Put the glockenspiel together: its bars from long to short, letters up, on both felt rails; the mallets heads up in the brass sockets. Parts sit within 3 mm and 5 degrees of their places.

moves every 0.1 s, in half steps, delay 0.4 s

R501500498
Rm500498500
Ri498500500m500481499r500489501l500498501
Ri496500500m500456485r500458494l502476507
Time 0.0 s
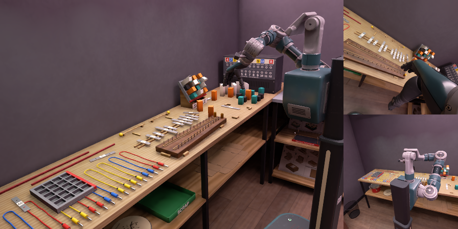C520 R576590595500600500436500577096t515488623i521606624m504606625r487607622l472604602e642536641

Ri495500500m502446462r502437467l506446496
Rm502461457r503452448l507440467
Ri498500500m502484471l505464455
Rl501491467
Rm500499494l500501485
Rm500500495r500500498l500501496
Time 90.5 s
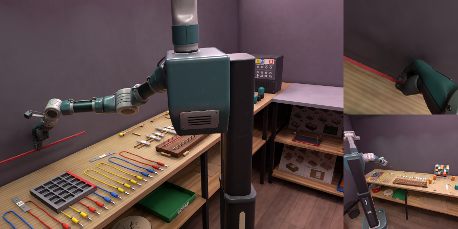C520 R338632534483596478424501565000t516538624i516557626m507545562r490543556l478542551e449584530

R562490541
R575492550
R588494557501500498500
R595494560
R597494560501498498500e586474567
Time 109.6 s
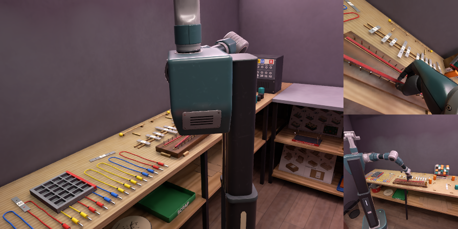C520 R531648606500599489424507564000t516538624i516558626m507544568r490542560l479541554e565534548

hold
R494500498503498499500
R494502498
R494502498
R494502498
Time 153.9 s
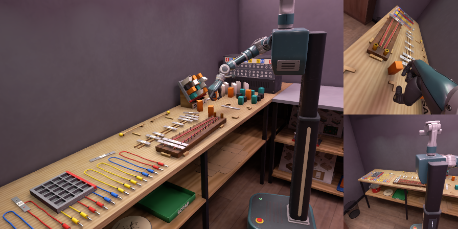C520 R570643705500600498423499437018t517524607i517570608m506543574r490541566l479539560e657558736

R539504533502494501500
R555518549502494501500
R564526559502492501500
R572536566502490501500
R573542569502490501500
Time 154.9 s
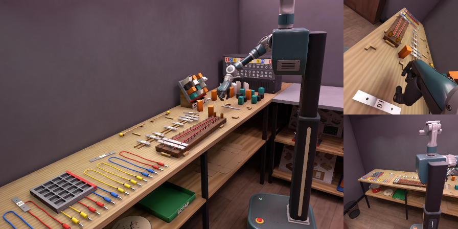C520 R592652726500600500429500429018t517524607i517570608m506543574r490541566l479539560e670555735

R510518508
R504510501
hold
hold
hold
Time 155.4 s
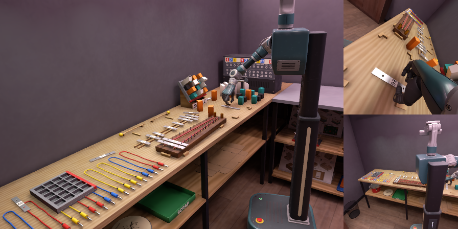C520 R599661734500600500432499426018t517524607i517570608m506543574r490541566l479539560e669557735

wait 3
R504502495
R507508492
R510516491
R508522488500502500500
R505522491
R504518495
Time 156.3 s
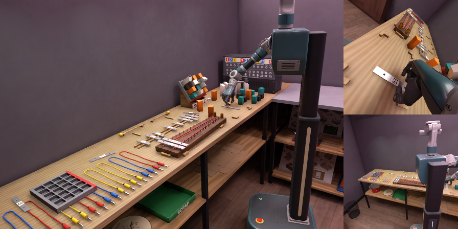C520 R600662734500600500432500427018t517524607i517570608m506543574r490541566l479539560e669558735

R503510499
R501506498
hold
hold
hold
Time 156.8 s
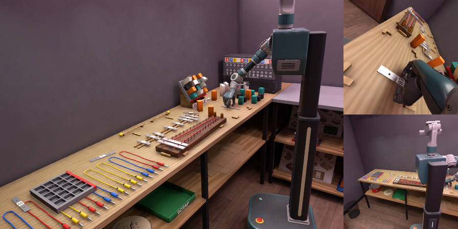C520 R601667733500600500432500427018t517524607i517570608m506543574r490541566l479539560e668560735

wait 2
R501498496t500505500i500495500
R499500496
R499500496i500495500
Ri501495500
Rt500501500i500495500
Rt501502500i501495500
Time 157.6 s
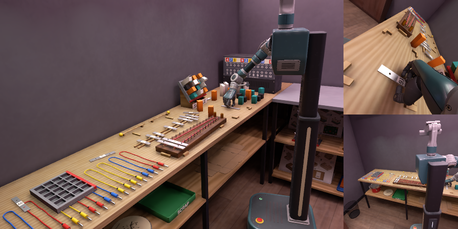C520 R601668732500600500432500427013t517527607i517566608m506543574r490541566l479539560e668561735

R501496498t500501500i500499500
R503490499t500502498i500498498m500500499l500500499
R503480499t500503498i500496498m500500497r500500498l500500498
R501464498t500505498i501494498r500500497l500500497
R498450495i501493497m500500497r500500497
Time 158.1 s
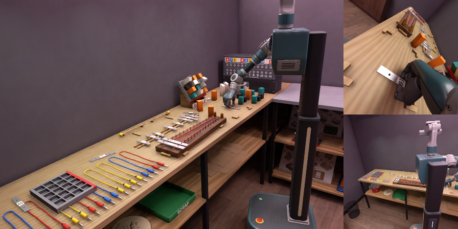C520 R601668732500600500432500427009t517529607i518562608m507543574r490541566l479539560e668561735

R485442482502502501500t500506497i501492496m500500497r500500497l501500497
R470440466500504500500m500500497r500500497
R452440449500506500500t501507496i502491496m500500497r500500497l501501498
R443440439500508500500m500500497r500500497l500501498
R437442433500508500500
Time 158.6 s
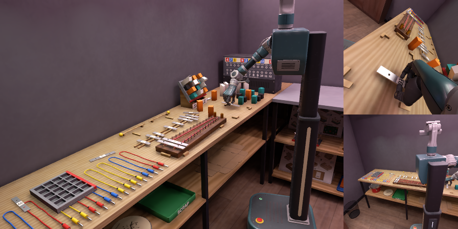C520 R600658731500600500431500428009t517529607i518562608m507543570r490540562l479539556e672555735

R437446433500508500500m500500497r500501498l500500498e477498505
R440454436498510499500
R446462442498508499500
R458476451500506500500t499507496m500501498r499501498l500501499
R467484461500506500500
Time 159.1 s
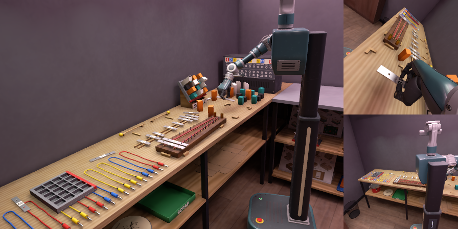C520 R585644717500600501427500432008t518530607i518562609m507544566r491541558l479540553e670553736

R480496474
R489502483
R496504492
hold
R501500496
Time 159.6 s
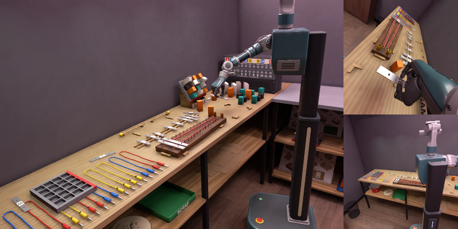C520 R575638706501600500423500436009t518530607i518562609m507545563r490542556l478541551e663555736

hold
R501498496
hold
B502503502
B506510508
B511521517
B517532526
B522542534
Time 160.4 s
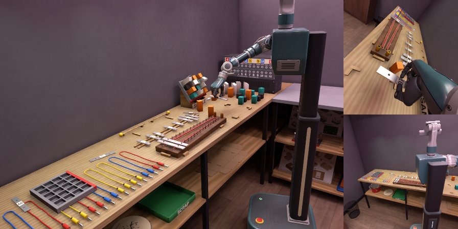C520 R574639705500600500423500436009t518530607i518562609m507545563r490542556l478541551e662556736

B527550540
B529556544
B530559547
B530560548
B530558547
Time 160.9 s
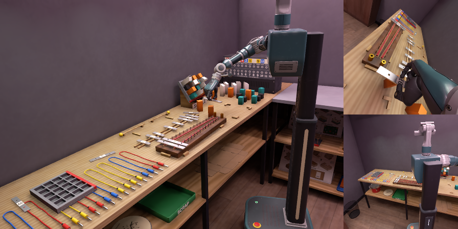C520 R555639686500600500428500430009t518530607i518562609m507545563r490542556l478541551e636556722

B528555543
B525549539
B521541533
B517531526
B511520517
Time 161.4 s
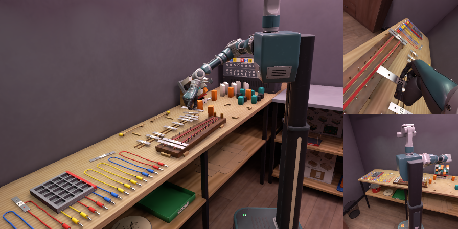C520 R519639643500600500441500419009t518530607i518562609m507545563r490542556l478541551e594555692

B505509508
hold
hold
hold
hold
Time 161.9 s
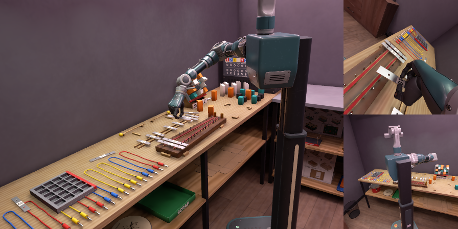C520 R502639615501600500450501414009t518530607i518562609m507545563r490542556l478541551e575555675

hold
hold
hold
hold
R502494494
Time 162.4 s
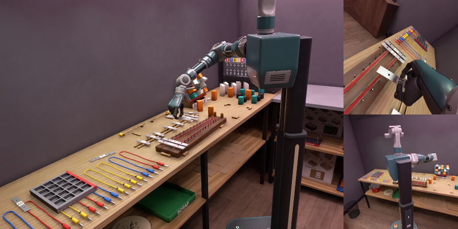C520 R503639616500600500450500414009t518530607i518562609m507545563r490542556l478541551e575556675

R501490485
R500490470500502500500
R501494456500506500500t500506497i501491494r500501499l500501500
R499502438500508500500
R499510425500508500500
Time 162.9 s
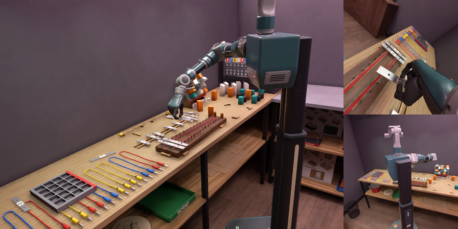C520 R502639615500600500449500414009t518530607i518562609m507545563r490542556l478541551e575555675

R499518415500510500500
R498522410500510500500
R498524416500510500500
R500526430500508500500
R502526448500506500500
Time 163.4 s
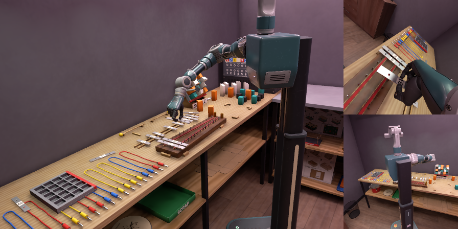C520 R502639601501600500445500417009t518529608i518561608m507545563r490543556l478542551e567560672

R501524462499506502500
R502518477
R501512490
R503506497
R503504499
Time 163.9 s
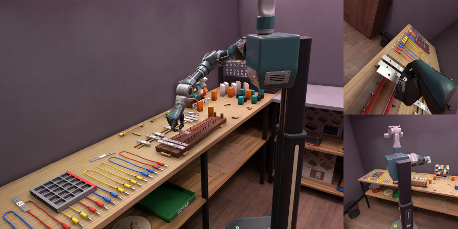C520 R501646583501600500439501421009t518529608i518561608m507545563r490543556l478542551e559570665

hold
hold
hold
hold
hold
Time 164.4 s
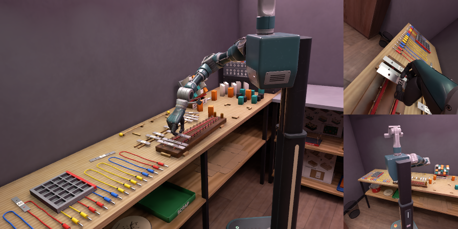C520 R501649582500600500438500422009t518529608i518561608m507545563r490543556l478542551e558572664

hold
Rt500508496i502492497
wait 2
R501502496501500498500
R501506496501498496500
R501512496500498494500
R501516496501498492500e486496493
R501520496
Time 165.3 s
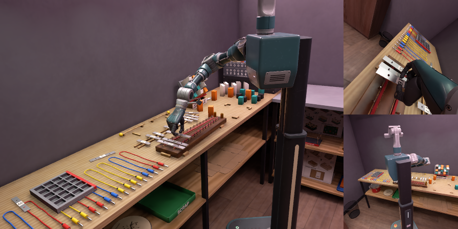C520 R501649582500600500438500422009t517529608i519561608m507545563r490543556l478542551e558572664

R503522499501498496500
R504522499
R503518499
R503512499
R501508498
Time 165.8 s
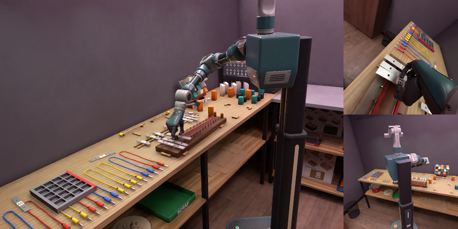C520 R500653581506600500439504421009t517529608i519561609m507545563r490543556l478542551e555572662

hold
hold
hold
hold
hold
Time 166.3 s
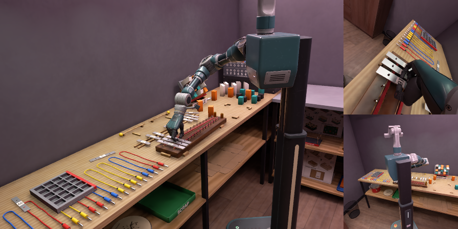C520 R501657581506600500440504420009t518529608i519561608m507545563r490543556l478542551e555574661

R504502499t500504497i500496498
Rt500500499i500499500
Rt500499500i500501500
Rt500498500i500502500
Rt500497500i500503500
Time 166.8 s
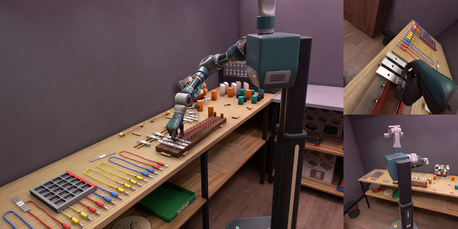C520 R501657581506600500440504420009t518529608i519561608m507545563r490543556l478542551e555574661

R504500499t500497500i500504501
R503498499i500504501
R503492497i500505501
R501484496
R501468498i499503501m500500501r500500501l500500501
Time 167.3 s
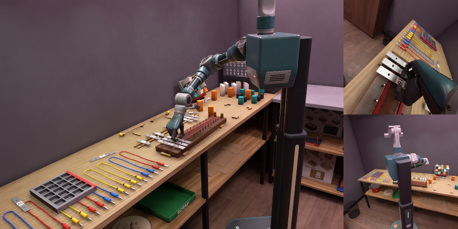C520 R501657582506600500440504420013t518526608i519563607m507545563r490543556l478542551e555574661

R501452498t500501499i499501500m500499506r500499504l501498503
R501434496i499499499m500498507l500499503
R501422496t499501499i499499499m500499507r500498506l501498505
R503420499m500500505r500500504l500499503
R503426499m500501504r500500503l500500503
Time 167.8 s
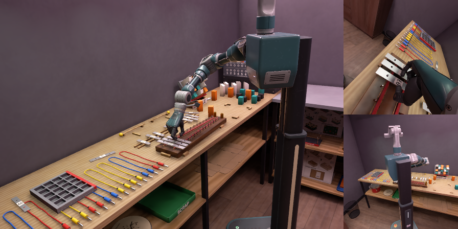C520 R501651582506600501440504420016t518525608i518568609m507544565r490542557l478541552e556571663

R501436498r500500502l500500502
R501450496r500500502
R503466497r500500502l501500501
R503480497l501500501
R503490499r500499501
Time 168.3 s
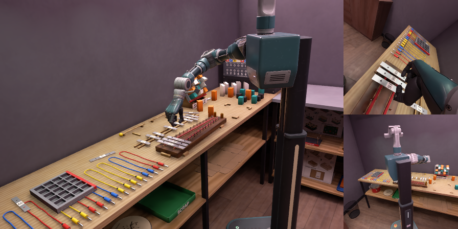C520 R501632582506600501440504420014t517526607i517567608m507543574r490541564l478540558e557564666

hold
hold
hold
hold
R498500499
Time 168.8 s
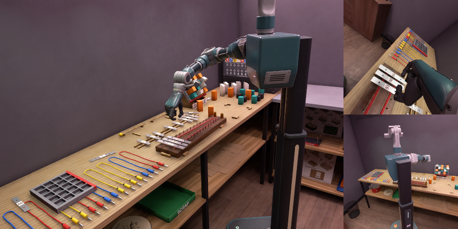C520 R501627582506600501440504420014t517526607i517567608m507544574r490540566l479539559e557562667

R493498502501500503500
R485498505503500503500
R480496510502498505500e503510499
R473496516504498506500e506516500
R471496521504498506500e509522499
R465494526506498506500e508526496
R463496533506498506500e510526497
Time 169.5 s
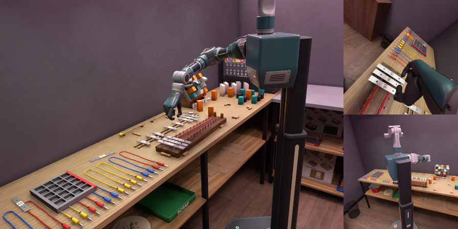C520 R497627583504600502440504420014t517526607i517567608m507544574r490540566l479539559e557563666

R462498542506498506500e511526498
R461498550506498506500e516530497
R463498557505498504500e518534496
R468502565505498504500e521536495
R473506575e525536496
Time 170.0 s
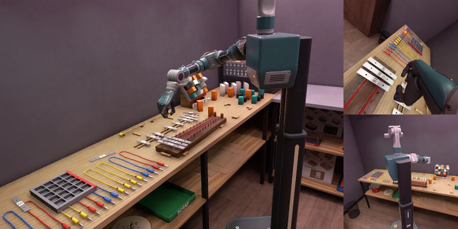C520 R488626592499600507441505419014t517526607i517567608m507544574r490540566l479539559e559569665

R480508584504500501500e527536495
R488512591e529536496
R497518597503502499500e534536495
R507522605e536536496
R519524607501502496500e538534495
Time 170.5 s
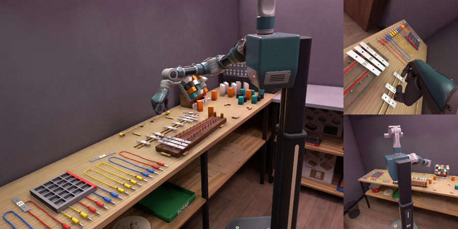C520 R479627610496599510442506418014t517526607i517567608m507544574r490540566l479539559e565578664

R533526610499502496500e540532495
R542528609497502497500e542528496
R551530607497502497500e544524497
R559530602497502497500e542522496
R567528598495502496500e542518496
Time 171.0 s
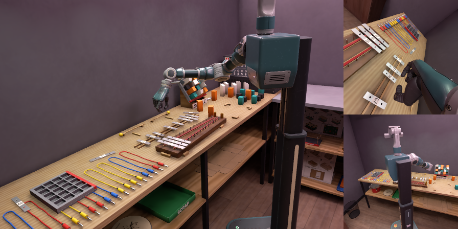C520 R482633638499599510442507419014t517526607i517567608m507544574r490540566l479539559e575587663

R571526591494502498500e541514498
R572524583496502499500e539512497
R570520572496502499500e535510498
R566516564496502501500e532506499
R561514554497502501500e529504497
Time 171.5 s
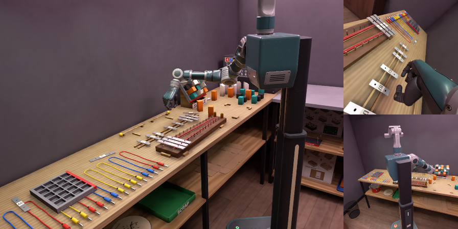C520 R497640665501600505440504420014t517526607i517567608m507544574r490540566l479539559e587592663

R557510544497502501500e524502498
R547508534e519500500
R537504526e513500500
R526502518500500500500
R514500507
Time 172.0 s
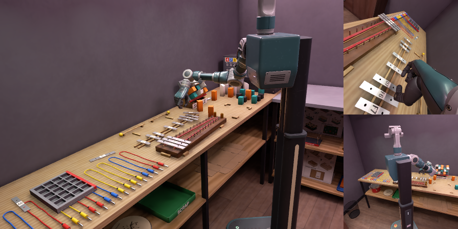C520 R514645681500600501439501421014t517526607i517567608m507544574r490540566l479539559e596594662

hold
R503500499
hold
hold
R503504497
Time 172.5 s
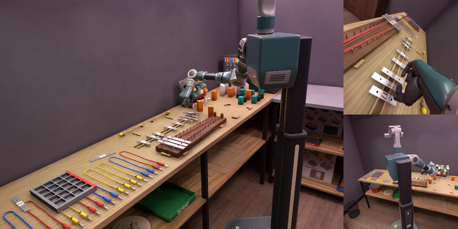C520 R519646685500600500439500421014t517526607i517567608m507544574r490540566l479539559e599594662

R503512497500502500500
R503528497
R501538498
R501542496
R501538496
R503528497
R501516498
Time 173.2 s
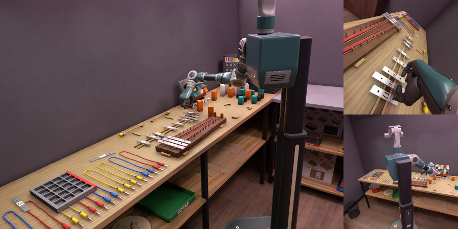C520 R520650685500600500438500421014t517526607i517567608m507544574r490540566l479539559e598596661

R501508498
hold
hold
hold
hold
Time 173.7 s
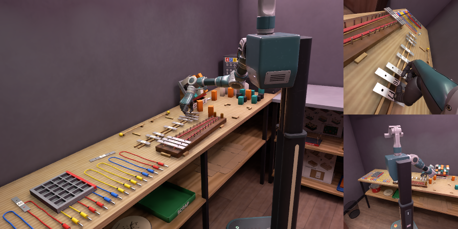C520 R519658685500600500438500421014t517526607i517567608m507544574r490540566l479539559e596598659

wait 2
R503502497
R504510495
R505518493
R505522491
R505520493
R503516497
R503510499
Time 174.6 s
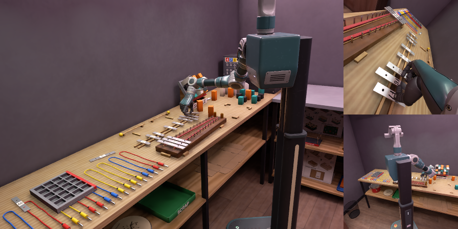C520 R520660685500600500438500421014t517526607i517567608m507544574r490540566l479539559e596598658

R501506496
R501502496
hold
hold
hold
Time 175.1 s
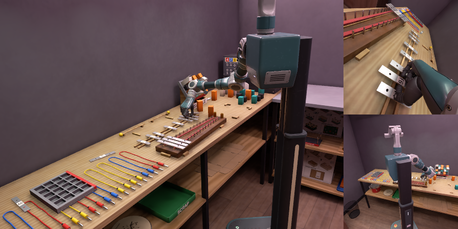C520 R520665684500600500438500421014t517527606i517567608m507544574r490540566l479539559e595600657

hold
Rt501505500i501495500
R501502496
Ri500495500
R501500496t500501500i499501500
Rt500500499i500498499
Rt500502498i501495498m500500497r500500497l500500498
Rt500504498i501493497
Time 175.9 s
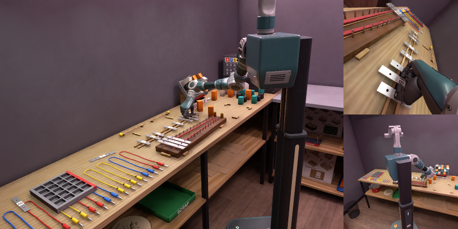C520 R520665684500600500438500421009t518530606i518563608m507544574r490540566l479539559e595600657

R503490499m500500497r500500497l501500497
R503478497t500506498i501492497m500500497r500500497
R501460490m500500497r500500497l501501498
R499448478t500507497m500500497r500500497l500500498
R494444451
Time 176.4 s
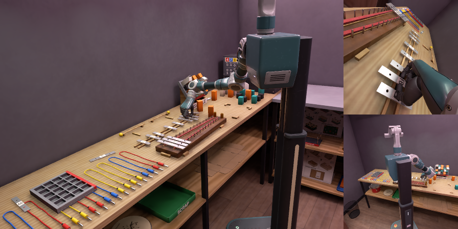C520 R520665684500600500438500421009t518530606i518563608m507544571r490540563l479539557e595600657

R491448425m500500497r500501497l500500498
R488456402
R486466391m500500497l500501498
R486474386
R486478386m500501498r499501499
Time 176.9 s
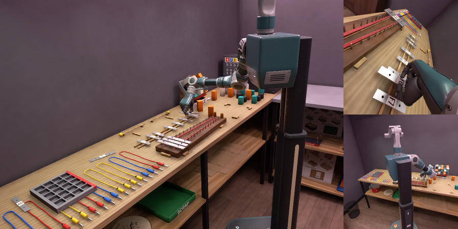C520 R519654677500600500438500421009t517530607i518563608m507544567r490540559l479540554e602599657

R486482386
R484486384r500501499l500501499
R484488384
R484490384
R484494384
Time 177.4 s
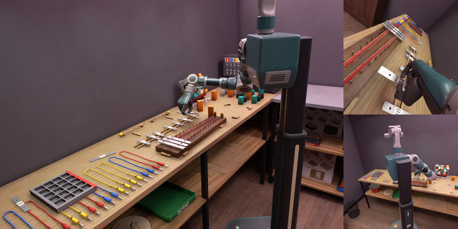C520 R515647649500600501438501421009t517530607i518563608m507544563r490541557l478541552e606604652

R484496384
R484498384e471532458
R486500385e468534452
R487504393e470532453
R489508407e473526456
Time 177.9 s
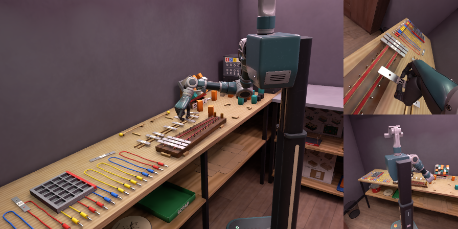C520 R510645619500600500438500421009t517530607i518563608m507545563r490542556l478542551e602611645

R492516429e482520462
R495520449
R499520474
R501516490
R503510499
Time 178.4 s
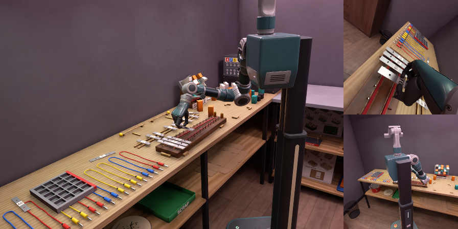C520 R506646592500600500438500421009t517530607i518563608m507545563r490542556l478542551e595618633

R503504499
hold
R503500499
hold
hold
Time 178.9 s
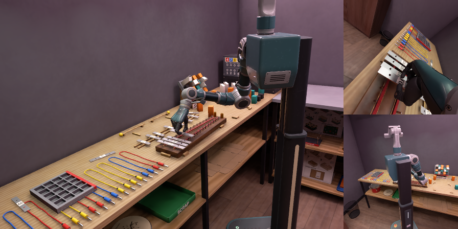C520 R506650588500600500438500422009t517530607i518562608m507545563r490542556l478542551e595619631

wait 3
R501500498499500497500
R501502496
R499504496498500495500
R499506496496498492500
R501512496
R503520499
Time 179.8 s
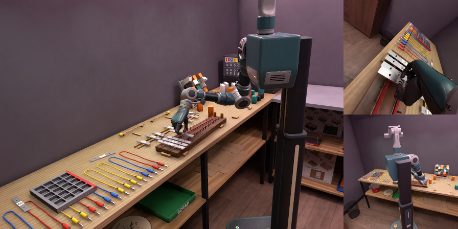C520 R506651588501600499438500422009t517530607i518562608m507545563r490542556l478542551e594619631

R503520499
R503516499
R501510496
R501506496
R501502498
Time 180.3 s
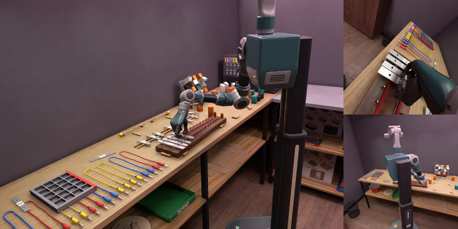C520 R506655587505600498439501421009t517530607i518563608m507545563r490542556l478542551e593620630

R503500499
hold
hold
hold
Rt500504498i501496499
